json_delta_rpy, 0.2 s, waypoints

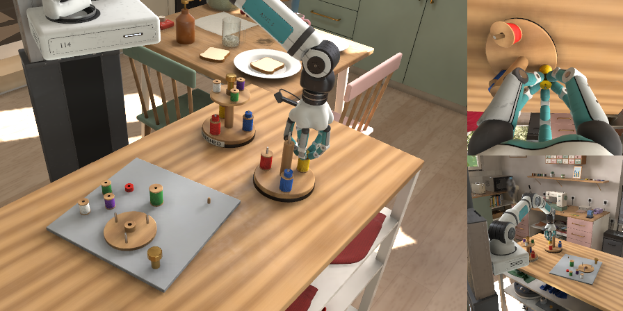R 639 410 81, 0 0 -100, 54 84 0, 19, tips 0 -17 146, 17 -6 146, 11 14 146, -11 15 146, -16 -5 146. Base. Camera 1370 -234 754, -69 41 -59, 48 88 5

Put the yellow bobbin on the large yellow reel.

{"arm": {"position": {"x": -0.8, "y": 0.0, "z": 1.5}, "rotation": {"roll": 0.0, "pitch": 0.0, "yaw": 0.3}, "grip": 0.17, "thumb": {"thumb_x": 0.0, "thumb_y": -5.5, "thumb_z": 0.0}, "index": {"index_x": 5.0, "index_y": -1.5, "index_z": 0.0}, "middle": {"middle_x": 3.5, "middle_y": 4.5, "middle_z": 0.0}, "ring": {"ring_x": -3.5, "ring_y": 4.0, "ring_z": 0.1}, "little": {"little_x": -5.6, "little_y": -2.0, "little_z": 0.0}}, "base": {"forward": -0.1, "left": -0.2, "turn_left": 0.0}}
